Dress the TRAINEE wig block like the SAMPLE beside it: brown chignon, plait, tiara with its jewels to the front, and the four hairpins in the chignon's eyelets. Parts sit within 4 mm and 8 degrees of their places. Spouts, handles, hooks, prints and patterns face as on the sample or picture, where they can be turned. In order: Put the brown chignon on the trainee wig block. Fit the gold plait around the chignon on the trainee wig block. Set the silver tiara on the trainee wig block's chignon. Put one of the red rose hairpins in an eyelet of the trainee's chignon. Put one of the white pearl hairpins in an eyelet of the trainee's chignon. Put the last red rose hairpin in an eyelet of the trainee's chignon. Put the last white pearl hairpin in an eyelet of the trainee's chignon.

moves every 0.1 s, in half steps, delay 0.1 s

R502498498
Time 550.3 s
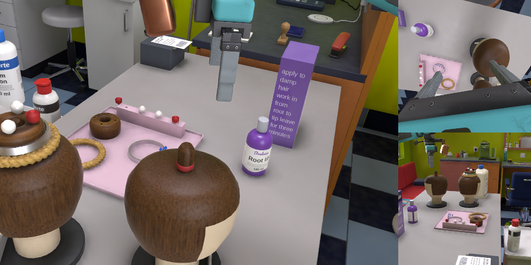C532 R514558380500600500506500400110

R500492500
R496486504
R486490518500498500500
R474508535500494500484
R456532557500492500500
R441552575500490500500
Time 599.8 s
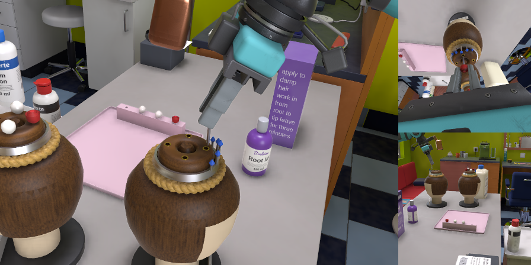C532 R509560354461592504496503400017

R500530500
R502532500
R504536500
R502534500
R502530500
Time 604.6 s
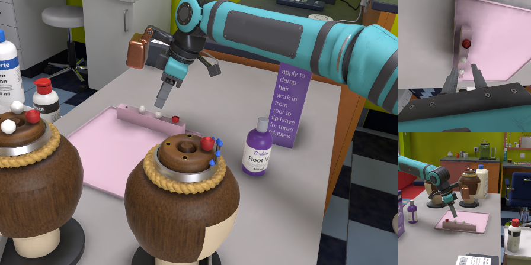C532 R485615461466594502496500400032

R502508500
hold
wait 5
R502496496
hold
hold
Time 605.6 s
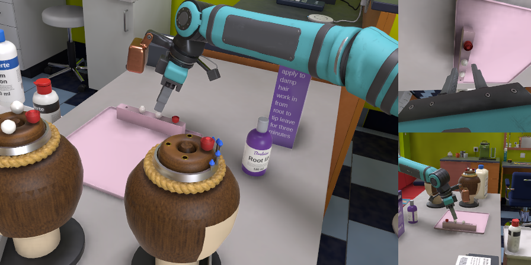C532 R485617461466594501496500400032

hold
hold
R502510500
R502522500
R502530500
R502530498
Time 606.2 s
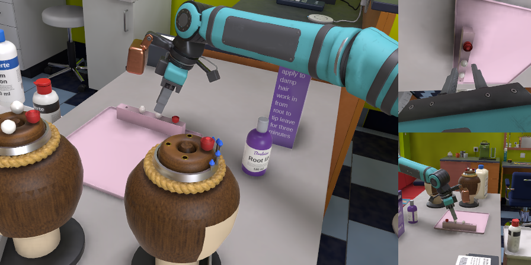C532 R485619461466594501496500400032

R504522498
R502512498
R502504498
hold
R502498498500500500481
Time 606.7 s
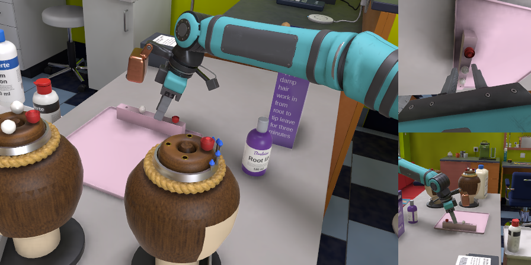C532 R485623461466594501496500400032

hold
hold
hold
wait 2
R502478498
R502454498
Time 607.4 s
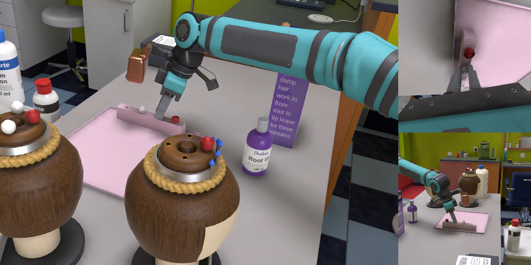C532 R485623461466594501496500400017

R504416496
R503388492
R507378469
R510382443
R515398410
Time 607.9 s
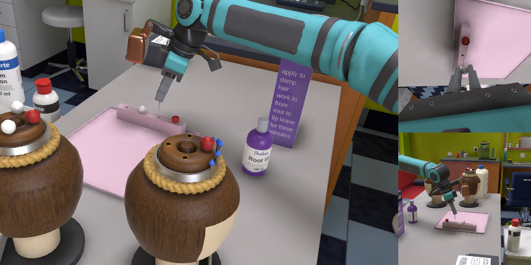C532 R486606459466594501496500400017

R518412387
R521424373
R522428369
R522430367
R522430367
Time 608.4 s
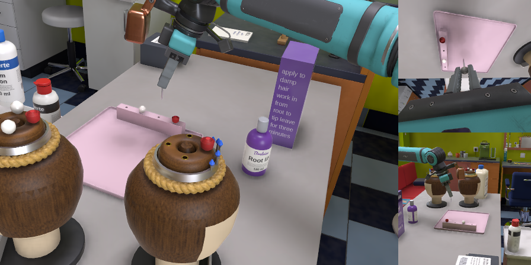C532 R489589436466594502496500400017

R522430365
R522428367
R522428367
R522430367
R522430367
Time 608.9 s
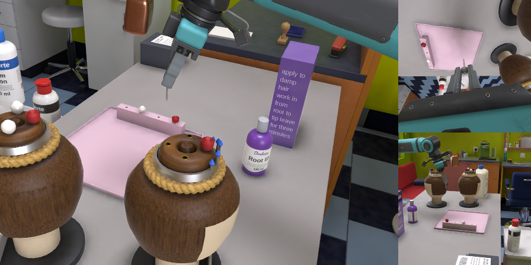C532 R493575409466594502496500400017

R522430367
R522430365
R520430367
R522430365
R522434365
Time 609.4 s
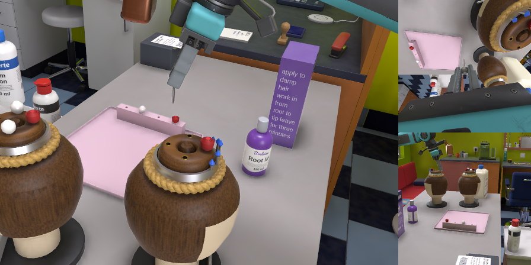C532 R497561383466594502496501400017

R524446361
R524464361
R521488371
R519506391
R512522424
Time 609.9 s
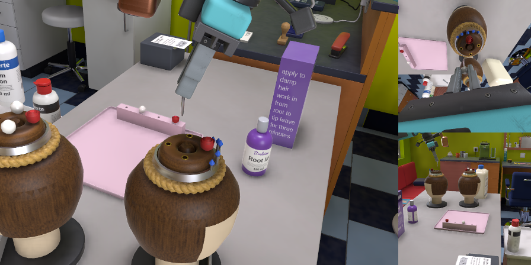C532 R502553355466594502496501400017

R508530457
R504528481
R503520494
hold
hold
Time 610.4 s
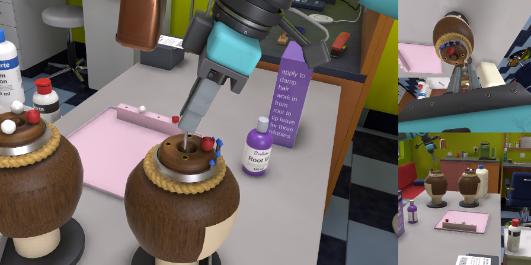C532 R503559348466594501496500400017

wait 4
R502498502
hold
hold
hold
R502502500
R502506500
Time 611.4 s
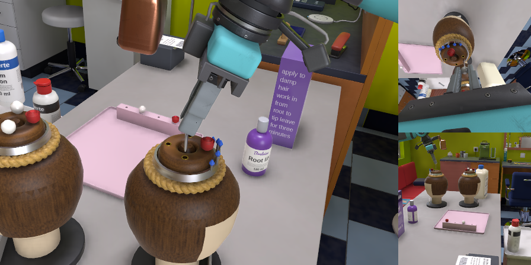C532 R503559348466594501496500400017

R502512500
R502518500
R504524500
R504530500
R506532499
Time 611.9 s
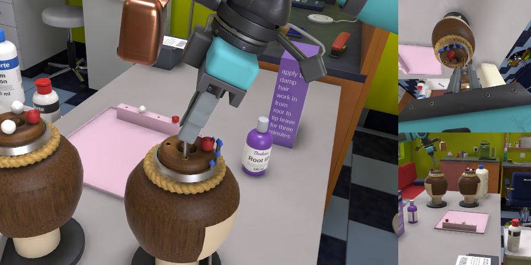C532 R503563348466594501496500400017

R504536500
R504534500
R504530500
R504522500
hold
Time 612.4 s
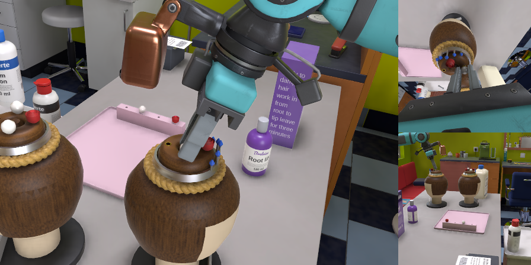C532 R503569348466594501496500400017

R502506500
hold
hold
R502500500500500500510
R502498500500500500509
